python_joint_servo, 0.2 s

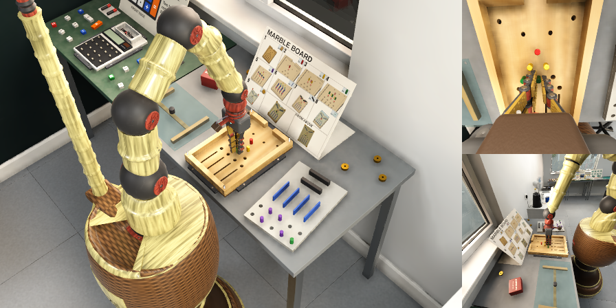R joints -10 7 40 110 1 23 13, 446 74 40, 0 0 -100, -7 -100 0, 9. Torso joints 160. Camera -386 -840 1499, 42 48 -77, 71 -70 -5
arm.servo_j([-0.172, 0.123, 0.705, 1.914, 0.009, 0.395, 0.231])
arm.gripper.move(0.009)
torso.move(0.160)

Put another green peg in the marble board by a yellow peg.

arm.servo_j([-0.172, 0.127, 0.708, 1.913, 0.009, 0.389, 0.232])
arm.gripper.move(0.025)
